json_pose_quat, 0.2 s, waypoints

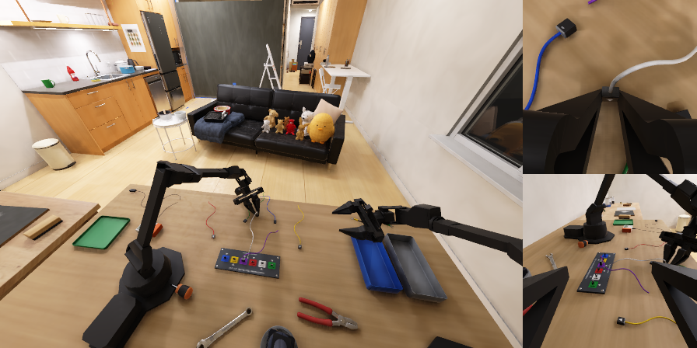R 338 -122 194, -30 94 -15, 95 31 2, 66. L 426 200 22, -39 -51 -76, -80 60 1, 12. Camera -78 25 681, 75 22 -62, 29 -96 0
{"right": {"position": [0.338, -0.122, 0.194], "rotation": [0.522, -0.442, -0.617, -0.389], "gripper": 0.066}, "left": {"position": [0.426, 0.200, 0.022], "rotation": [0.310, 0.422, -0.839, 0.151], "gripper": 0.012}}

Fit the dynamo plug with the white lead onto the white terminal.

{"right": {"position": [0.338, -0.121, 0.195]}, "left": {"position": [0.425, 0.200, 0.019], "rotation": [0.309, 0.421, -0.839, 0.150], "gripper": 0.008}}
